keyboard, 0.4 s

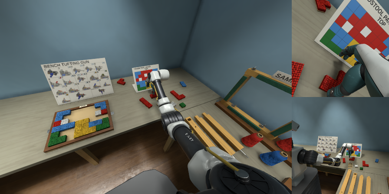R 65 529 644, 0 100 0, -44 0 90, 89, tips 15 -5 124, 24 99 125, 6 99 125, -10 40 66, -21 39 59. Base. Head -26 38. Camera 599, 3 69 72, 100 -4 0

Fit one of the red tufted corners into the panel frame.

> a2 r3 s2 B 12 -19 -2.6
